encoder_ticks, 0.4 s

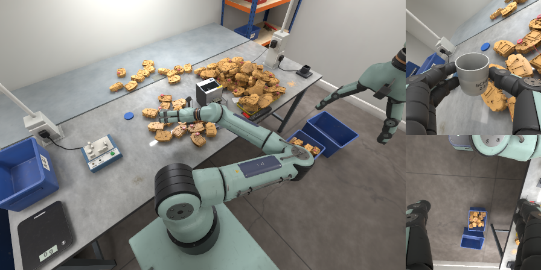R joints -39 43 -7 59 -47 109 -91, 592 51 432, 0 0 -100, 0 100 0, 152, tips 0 -92 177, 15 90 178, -15 90 178. L joints -23 106 -99 128 -116 -33 -69, 249 649 172, -52 78 -36, 78 26 -57, 51, tips 0 37 177, 15 -36 178, -15 -36 178. Torso joints 499. Camera 16 58 827, 37 47 -80, 78 -62 0
1604,2532,1969,2719,1512,3292,1017,152,0,-92,177,15,90,178,-15,90,178,1789,3260,917,3508,731,1677,1268,51,0,37,177,15,-36,178,-15,-36,178,499

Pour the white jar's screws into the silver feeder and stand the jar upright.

1604,2532,1969,2718,1511,3294,1016,152,0,-92,177,15,90,178,-15,90,178,1855,3262,957,3521,647,1600,1653,35,0,30,175,15,-32,178,-15,-32,177,499
